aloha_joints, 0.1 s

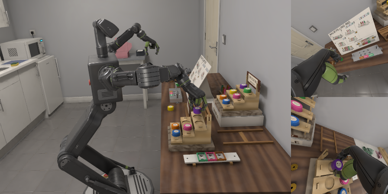R joints 119 63 -121 120 -119 87 -77, 460 -346 161, 1 -1 -100, 70 -72 1, 35, tips 15 20 124, 24 70 125, 7 70 125, -11 43 56, -22 42 51. L joints 112 85 -75 112 89 -91 28, 401 398 333, 0 -2 -100, -100 0 0, 56, tips 15 -12 124, 23 -82 126, 6 -82 125, -10 -40 66, -22 -39 60. Torso joints 381. Base. Camera 2 -1421 671, 16 92 -35, 98 -20 -7
[1.959, 1.475, -1.304, 1.959, 1.562, -1.583, 0.492, 0.58, 0.015, -0.012, 0.124, 0.023, -0.082, 0.126, 0.006, -0.082, 0.125, -0.010, -0.040, 0.066, -0.022, -0.039, 0.060, 2.077, 1.107, -2.116, 2.093, -2.071, 1.514, -1.350, 0.36, 0.015, 0.020, 0.124, 0.024, 0.070, 0.125, 0.007, 0.070, 0.125, -0.011, 0.043, 0.056, -0.022, 0.042, 0.051, 0.381, 0.000, 0.000, 0.000]

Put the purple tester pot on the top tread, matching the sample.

[1.959, 1.476, -1.304, 1.959, 1.562, -1.583, 0.492, 0.58, 0.015, -0.012, 0.124, 0.023, -0.082, 0.126, 0.007, -0.083, 0.125, -0.010, -0.040, 0.066, -0.021, -0.039, 0.060, 2.049, 1.106, -2.126, 2.096, -2.099, 1.499, -1.327, 0.21, 0.016, 0.035, 0.121, 0.023, 0.062, 0.124, 0.006, 0.064, 0.123, -0.011, 0.043, 0.055, -0.022, 0.042, 0.051, 0.381, 0.000, 0.000, 0.000]
